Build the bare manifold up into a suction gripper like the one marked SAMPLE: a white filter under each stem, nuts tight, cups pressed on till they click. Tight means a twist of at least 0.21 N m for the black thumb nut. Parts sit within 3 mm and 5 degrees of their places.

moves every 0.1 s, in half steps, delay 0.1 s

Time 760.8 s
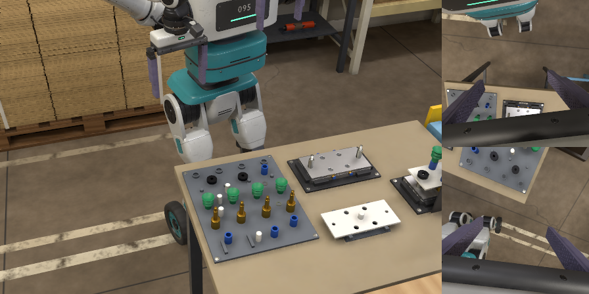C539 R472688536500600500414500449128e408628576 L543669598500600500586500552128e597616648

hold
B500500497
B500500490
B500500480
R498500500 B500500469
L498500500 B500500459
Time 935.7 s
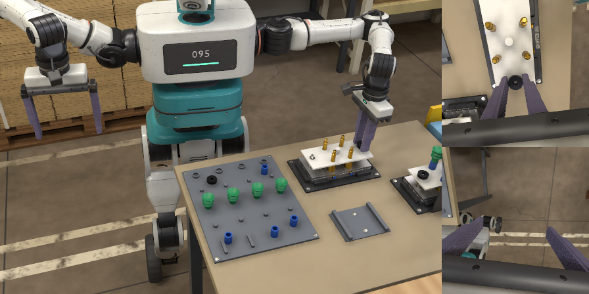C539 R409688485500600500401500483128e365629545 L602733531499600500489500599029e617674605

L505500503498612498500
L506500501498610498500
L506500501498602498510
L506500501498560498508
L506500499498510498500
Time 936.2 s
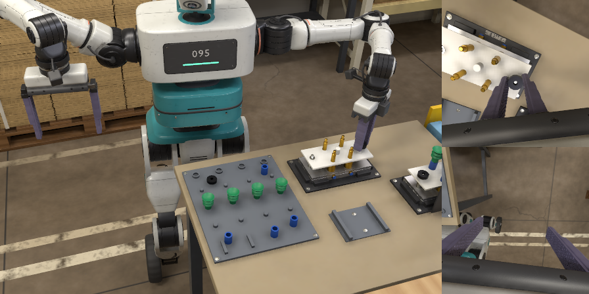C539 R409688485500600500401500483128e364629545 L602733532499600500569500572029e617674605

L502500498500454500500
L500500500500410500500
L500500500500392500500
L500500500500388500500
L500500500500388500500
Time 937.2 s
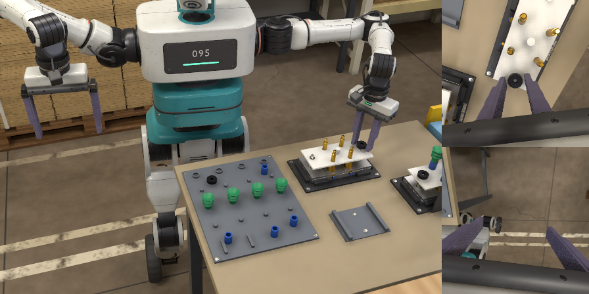C539 R409688485500600500401500483128e364629545 L603733532500600500414500551037e617675605

L500502500500390500500
L500500500500390500500
L500500500500390500500
L500500500500388500500
L500500500500388500500
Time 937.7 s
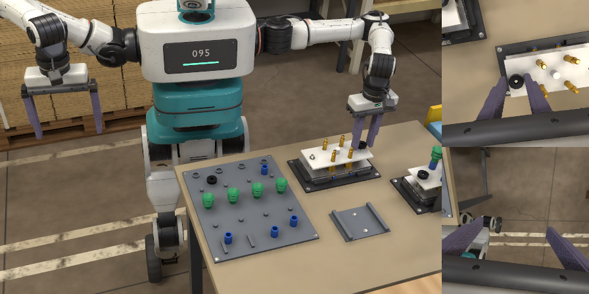C539 R409688485500600500401500483128e364629545 L603733532500600500408500461037e617674605

L500498500500390500500
L500500500500390500500
L500500500500390500500
L500500500500390500500e502504500
L500500500500388500500
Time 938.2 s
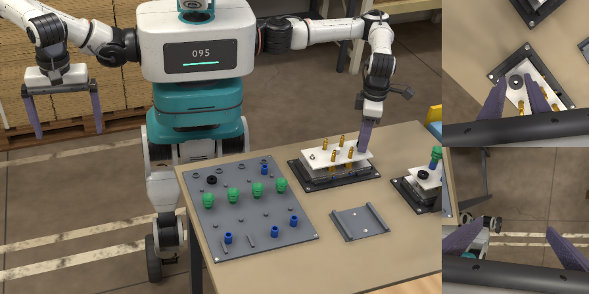C539 R409688485500600500401500483128e364629545 L603733532500600500497500400037e617674605

L500500500500388500500
L500500500500398500483
L500500500500440500500
L500500500500490500500
L500500500500546500500
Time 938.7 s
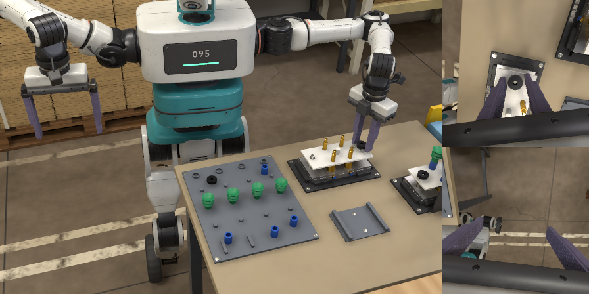C539 R409688485500600500401500483128e365629545 L603733532500600500560500420030e617674605

L500500500500590500500
L500500500500608500500
L500500502500610500500
L500500502500610500500
Re498500500 L500500502500612500500e500508500
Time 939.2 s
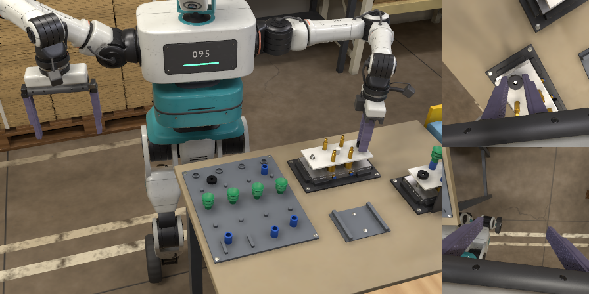C539 R409688485500600500401500483128e365629545 L603733531500600500480500402029e617674605

L500500502500612500500
L499500504500612500500
L499500504500610500500
L501500504500610500500
L501500504500612500500
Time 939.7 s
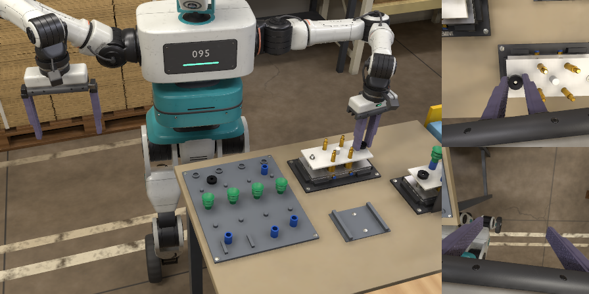C539 R409688485500600500401500483128e364629545 L603733531500600500405500468029e617675605

L501500504500612498500
L503500505500610498500
L503500505500610498500
L503500505500610498500
L505500505500610498500
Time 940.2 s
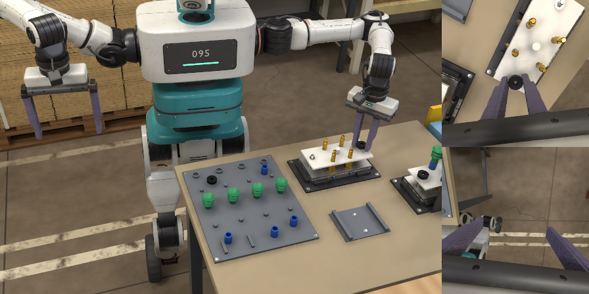C539 R409688485500600500401500483128e364629545 L602733531499600499425500567029e617674605

L505500505500610498500
L505500503500610498500
Re500500498 L505500503498610498500e500506502
L505500503498612498500
L506500501498612498500
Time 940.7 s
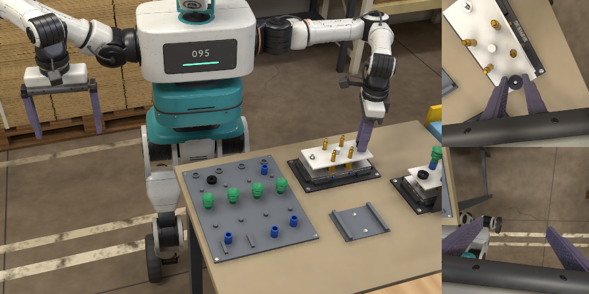C539 R409688485500600500401500483128e364629545 L602733532499600500520500598029e617674605

L506500501498602498500
L506500501498564498500
hold
hold
hold
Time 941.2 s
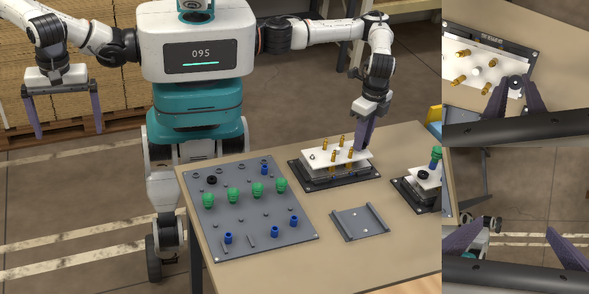C539 R409688485500600500401500483128e364629545 L602733532499600500572500569029e617674605

L500500500500500500500
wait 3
L502500500500496500510
L504500501500486500508
L504500499500448500500
L504500499500410500500
